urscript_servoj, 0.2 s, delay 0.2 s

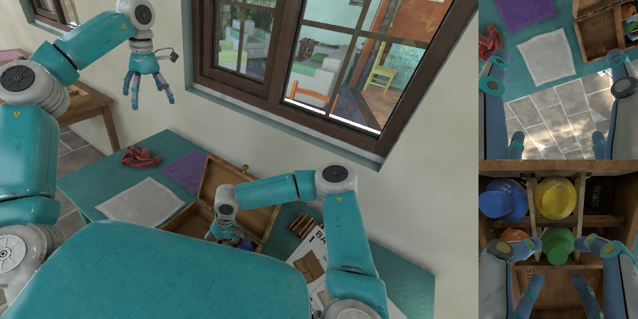R joints 96 25 -96 107 91 -66 -9, 339 -11 101, 0 1 -100, -34 94 1, 52, tips 0 -33 123, 33 0 123, 0 32 124, -33 0 123. L joints 121 55 -83 58 -65 115 -57, 500 282 506, 0 0 -100, 0 -100 0, 126, tips 0 73 123, 73 0 123, 0 -73 123, -73 0 123. Torso joints 462. Base. Camera -104 -91 811, 78 10 -61, 20 -97 10
servoj([1.6820, 0.4311, -1.6700, 1.8704, 1.5802, -1.1577, -0.1647]) # right
rq_move(150) # right
set_thumb([0.000, -0.033, 0.123]) # right
set_index([0.033, 0.000, 0.123]) # right
set_middle([0.000, 0.032, 0.124]) # right
set_ring([-0.033, 0.000, 0.123]) # right
servoj([2.1068, 0.9679, -1.4509, 1.0112, -1.1305, 2.0158, -1.0023]) # left
rq_move(0) # left
set_thumb([0.000, 0.073, 0.123]) # left
set_index([0.073, 0.000, 0.123]) # left
set_middle([0.000, -0.073, 0.123]) # left
set_ring([-0.073, 0.000, 0.123]) # left
set_torso([0.462])
set_base([0.000, 0.000, 0.0000])

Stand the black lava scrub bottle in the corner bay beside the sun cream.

servoj([1.7996, 0.5273, -1.5619, 1.9262, 1.7422, -1.2485, -0.2047]) # right
rq_move(149) # right
set_middle([0.000, 0.033, 0.124]) # right
set_ring([-0.034, 0.000, 0.123]) # right
servoj([2.1087, 0.9667, -1.4509, 1.0078, -1.1307, 2.0180, -1.0036]) # left
set_torso([0.461])
set_base([0.000, 0.000, 0.0005])
